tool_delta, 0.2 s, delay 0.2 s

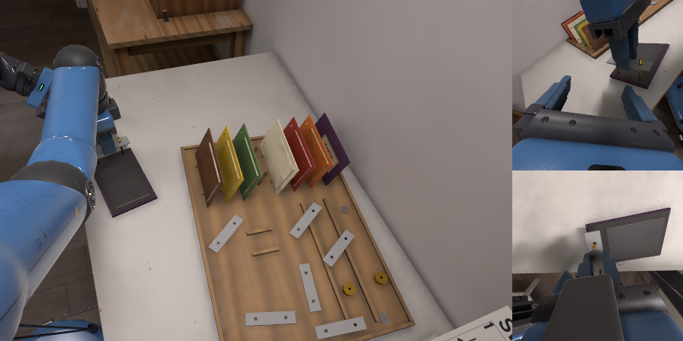R -270 691 540, 1 100 0, 53 -1 -85, 23. L -324 676 625, 91 37 -18, -36 50 -79, 94. Base. Camera 758, 9 81 58, 99 -11 0

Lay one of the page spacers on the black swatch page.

R500500536500500500477 L500500500 B500500500
